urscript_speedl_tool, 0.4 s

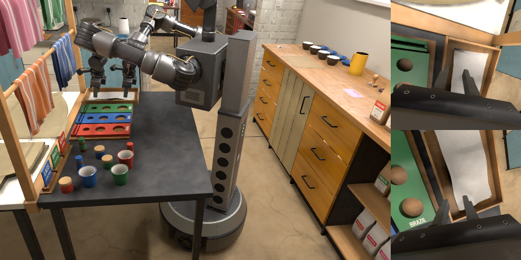R -346 657 1423, -23 95 23, -7 -25 96, 33. L -503 656 1404, -24 94 24, -7 -26 96, 33. Base. Camera 722, 3 52 85, 100 -5 0

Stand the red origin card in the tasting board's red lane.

speedl(in_tool([-0.008, 0.046, -0.083, 0.12, 0.01, 0.00]), a=5) # right
rq_move(156) # right
speedl(in_tool([-0.007, 0.045, -0.082, 0.13, -0.01, 0.00]), a=5) # left
rq_move(156) # left
set_base([0.000, 0.000, 0.000])
